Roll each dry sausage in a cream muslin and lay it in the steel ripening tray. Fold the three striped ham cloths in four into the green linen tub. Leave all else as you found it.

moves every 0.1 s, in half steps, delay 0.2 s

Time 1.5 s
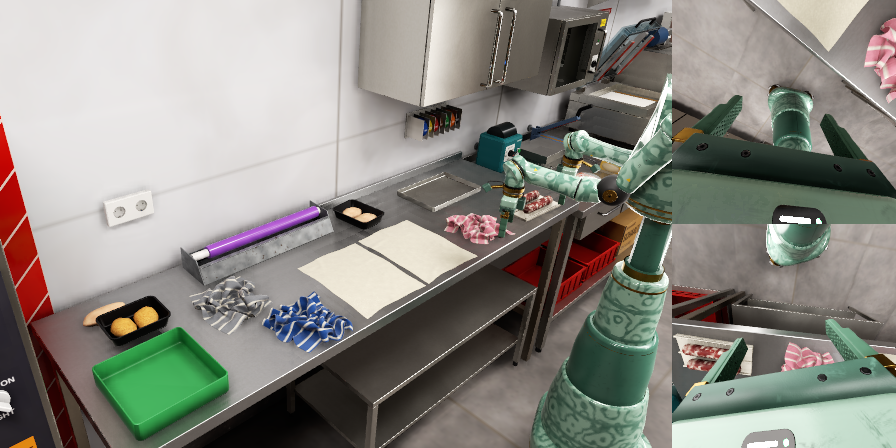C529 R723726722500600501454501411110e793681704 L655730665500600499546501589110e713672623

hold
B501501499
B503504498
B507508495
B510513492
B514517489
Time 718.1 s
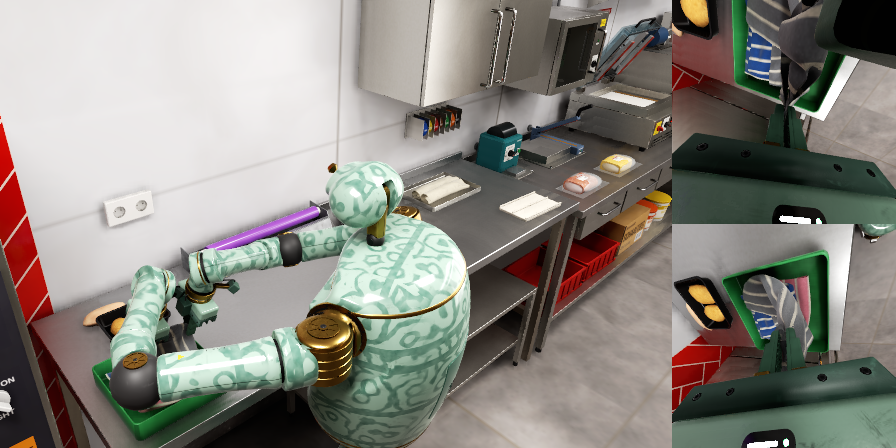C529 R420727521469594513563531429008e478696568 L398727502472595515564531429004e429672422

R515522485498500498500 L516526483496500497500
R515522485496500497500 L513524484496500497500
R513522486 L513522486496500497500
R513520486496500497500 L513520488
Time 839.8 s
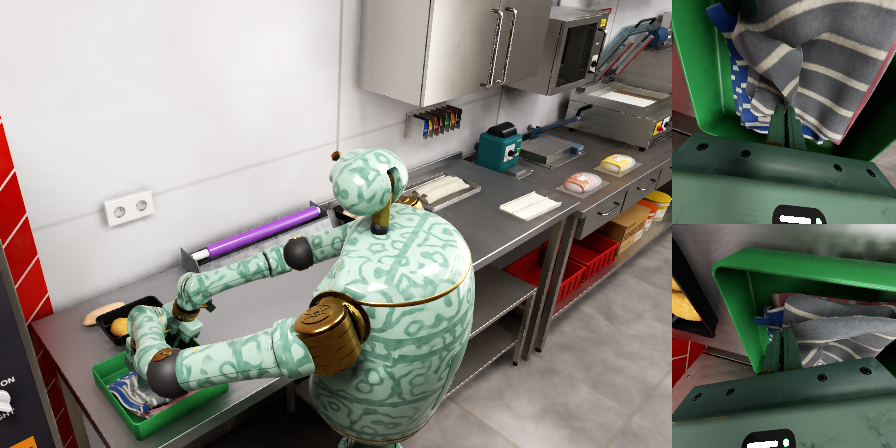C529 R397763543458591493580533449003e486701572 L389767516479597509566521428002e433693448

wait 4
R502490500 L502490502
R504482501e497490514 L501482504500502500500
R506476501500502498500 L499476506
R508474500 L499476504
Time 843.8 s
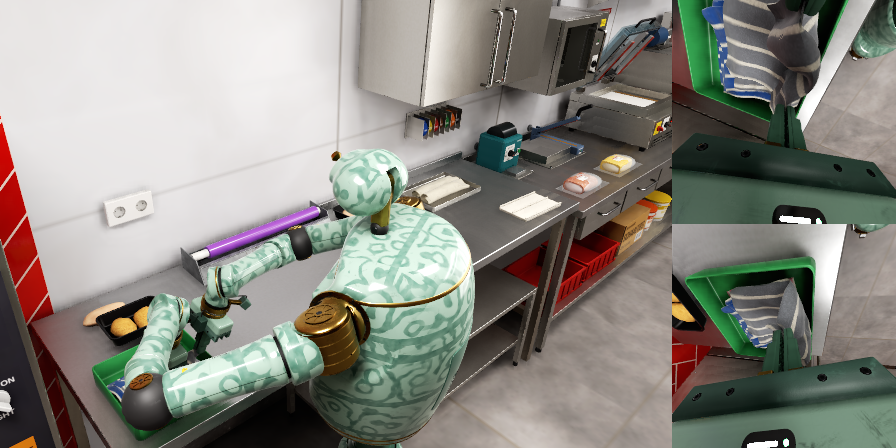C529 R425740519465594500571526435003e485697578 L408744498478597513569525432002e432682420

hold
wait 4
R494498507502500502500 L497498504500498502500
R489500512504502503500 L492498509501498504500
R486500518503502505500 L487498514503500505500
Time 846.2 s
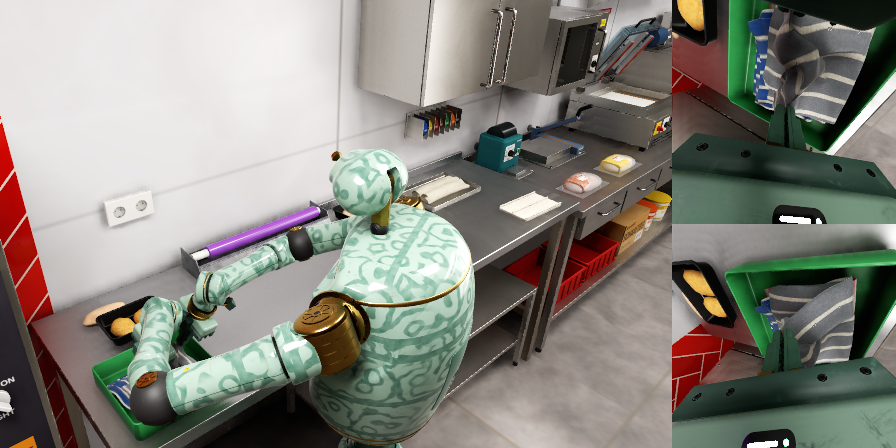C529 R410747534453587513566545439003e486697578 L395749511466591524566542437002e432688428

R485518515503500505500 L487518514
R487520514504500503500 L489518512504500503500
R487520512504500503500 L490516510504498503500
R488520510 L490518510
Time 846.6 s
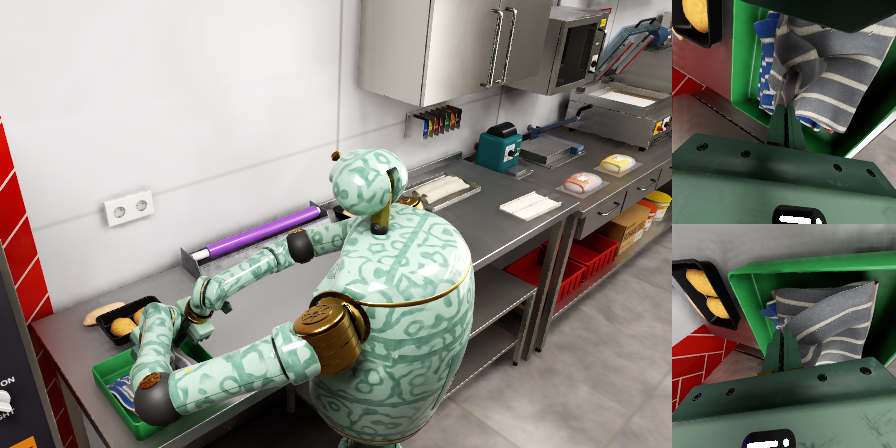C529 R406752538451586516564548440003e486699577 L392752514463589527565545439002e433691431

R490518508 L492518509502500502500
R492518509 L492518507
R494518507 L495518505
R497518505 L497516504
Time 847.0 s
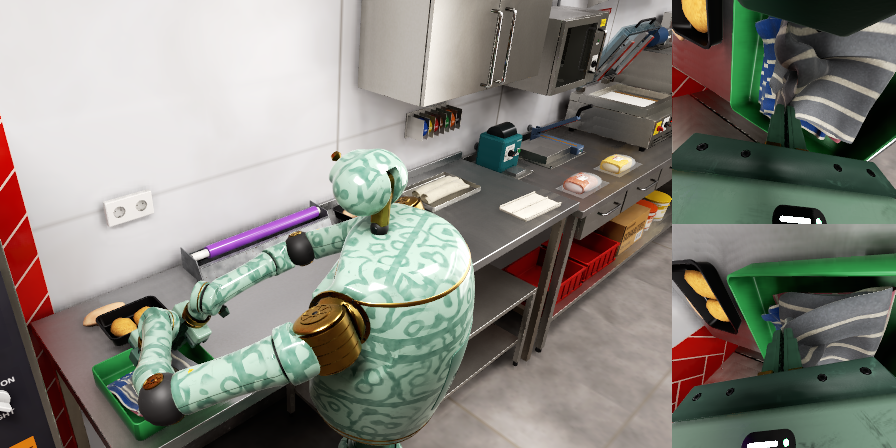C529 R404756540450585517564549441003e486700576 L389756516462588528564547440002e433694433

R497516504 L497514504
R497510504
L500502500
hold
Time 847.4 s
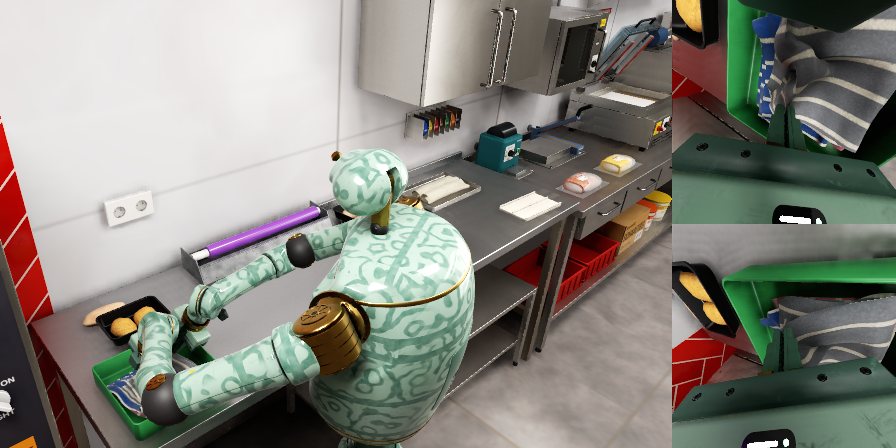C529 R402760541450585517564549441003e487701575 L388760517462588528564547440002e434696435

hold
R502502498 L500502500
R502504498 L500504500502500500500
R502506498 L500506498
R504506499502500502500 L501508496
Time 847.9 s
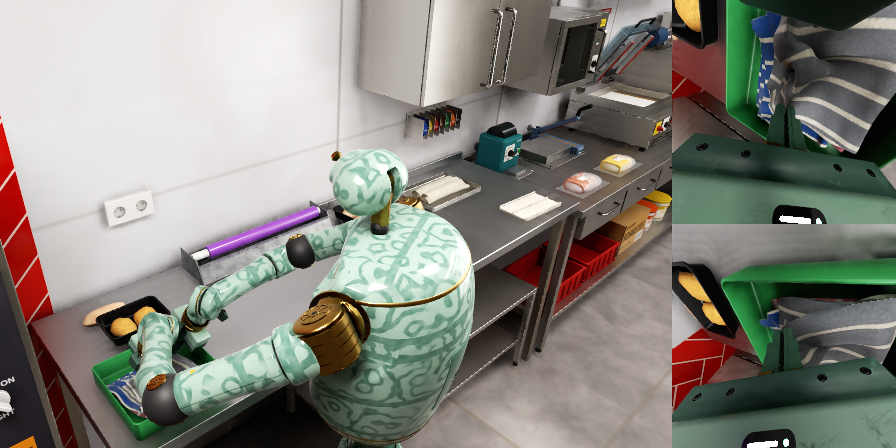C529 R402760541450585517564549441003e487701575 L388760517462588528564547440002e434696435

R504508499 L503510496502500500500
R504508499 L502508498
R505508497 L502506498502502502500
R505506495502500500500 L502506498502502502500
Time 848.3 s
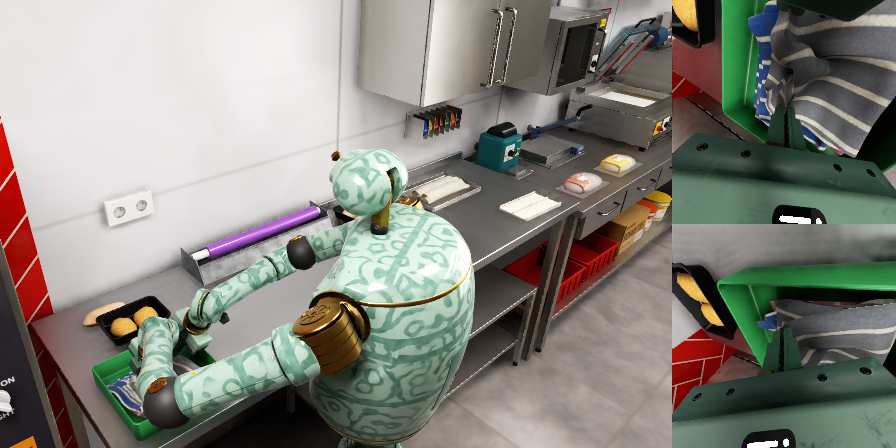C529 R403762541449584517564550441003e487702574 L389762517462588529564548440002e435697434

R507506495 L503508496
R507506495 L503506496502500500500
R507506495 L505506497
R505504495502500502500 L505504497
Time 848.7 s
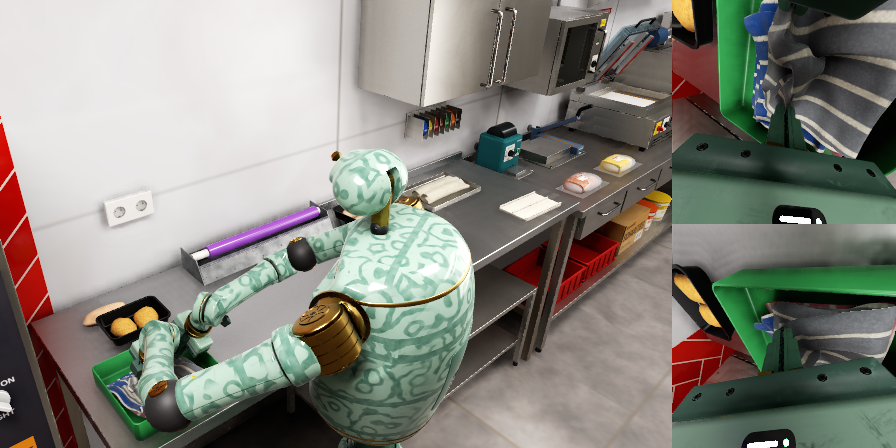C529 R404763540449584518564551442003e487703574 L389764516461587530563549440002e435698434

R505504495 L505504497502500502500
R507502495 L503502496
hold
R502500500
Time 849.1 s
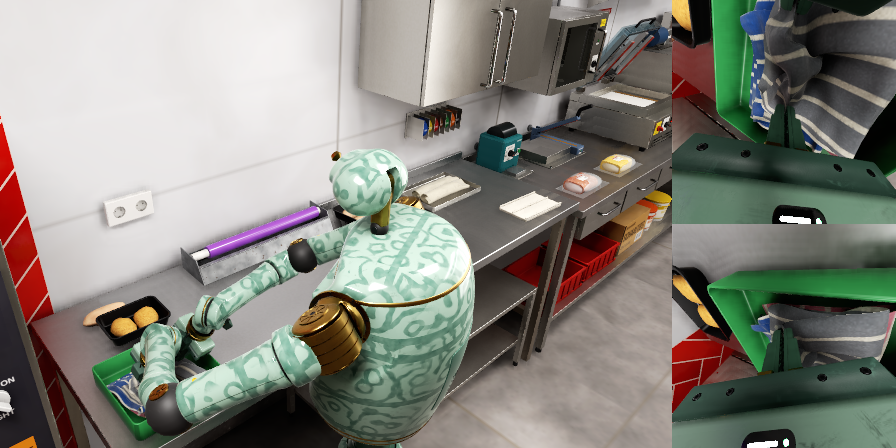C529 R405765539448584519563552442003e488704574 L390765516461586531563550441002e436699433

hold
hold
R502502498 L502502500e498494502
R505506497 L502506500
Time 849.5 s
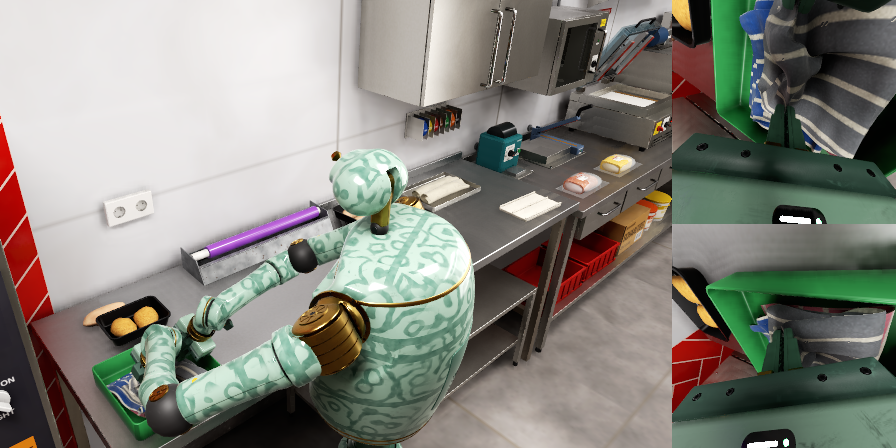C529 R405765539448584519563552442003e488704574 L390765515460586531563550441002e436699432

R505508497 L502506500
R503508496 L502506500500498500500
R500506498 L500504500
R500504502 L500504502
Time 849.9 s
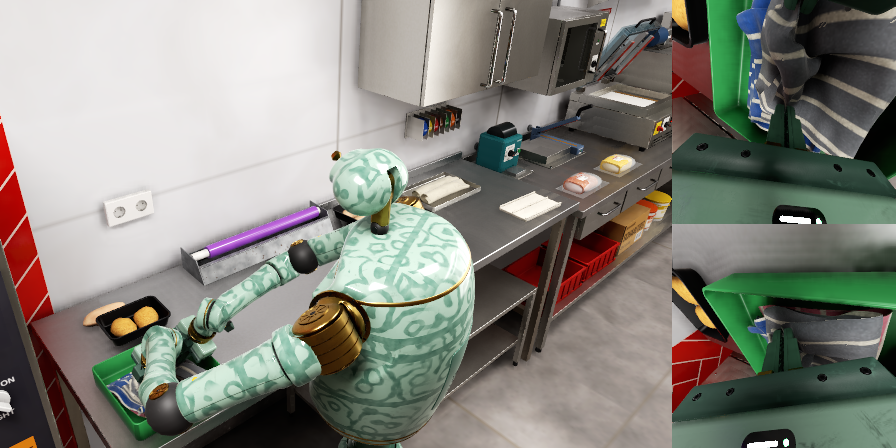C529 R406766539448584519563552442003e488705573 L390766515460586531563550441002e436699432

R497502505 L499502504
R492502509 L499502506
R490500508 L497500504
R492500509 L497500504
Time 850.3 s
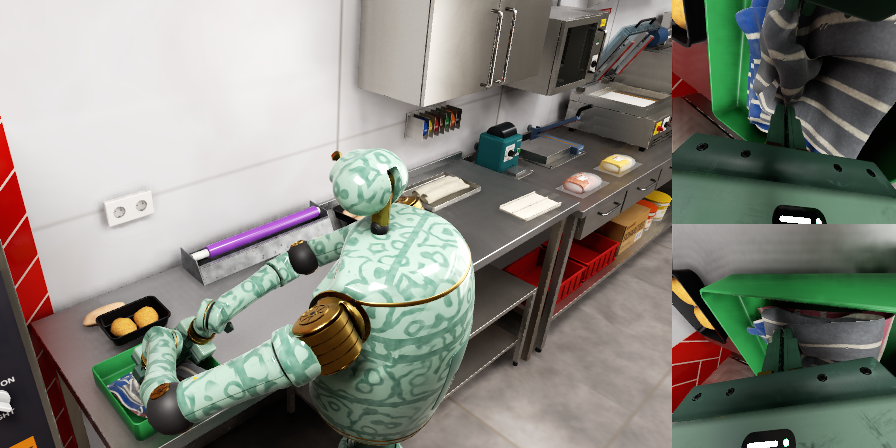C529 R405767539448584519563552442003e488705573 L390767516460586531563550441002e436700433

R492498507
R494498507 L497500504
R495498505
R495500505
